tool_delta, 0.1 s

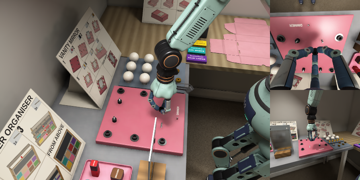R 106 736 684, 0 100 1, -66 1 -76, 12, tips 0 -13 146, 12 7 146, -13 7 147. Base. Camera 841, 0 68 73, 100 -1 0

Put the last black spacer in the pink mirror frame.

R518518519499500498488t500508496i489495495m511493494
